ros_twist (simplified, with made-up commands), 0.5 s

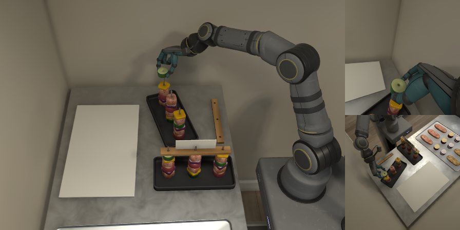R 483 -366 179, 37 34 -87, 67 -74 0, 20, tips 13 16 104, 12 60 105, 6 38 53. Base. Camera 492 614 1055, -3 -66 -75, -100 3 1

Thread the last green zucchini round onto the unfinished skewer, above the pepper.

twist: {linear: {x: 0.001, y: -0.001, z: -0.002}, angular: {x: 0.00, y: 0.00, z: 0.00}}
gripper: {position: 0.005}
thumb: {thumb_x: 0.000, thumb_y: 0.000, thumb_z: 0.000}
index: {index_x: 0.000, index_y: 0.000, index_z: 0.000}
middle: {middle_x: 0.000, middle_y: 0.000, middle_z: 0.000}
cmd_vel: {linear: {x: 0.000, y: 0.000}, angular: {z: 0.000}}
